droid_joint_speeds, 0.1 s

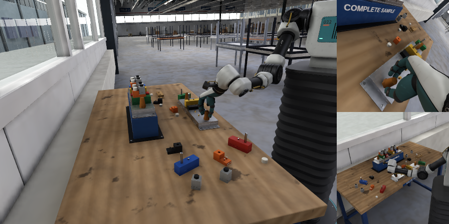R joints 40 -2 56 -38 -101 96, 544 -320 943, 0 1 -100, -18 -98 -1, 29, tips 15 24 125, 24 67 125, 6 68 125, -10 42 57, -22 41 52. Torso joints 448. Base. Camera 1292 241 1327, -62 -69 -37, -73 68 -4

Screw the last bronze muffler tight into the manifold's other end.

[-0.59, 0.11, 1.03, 0.41, 0.75, -1.71, 0.64, 0.000, 0.011, 0.001, 0.000, 0.000, 0.000, 0.000, 0.000, 0.000, 0.000, -0.011, 0.051, 0.009, -0.016, 0.032, 0.000, 0.000, 0.000, 0.00]
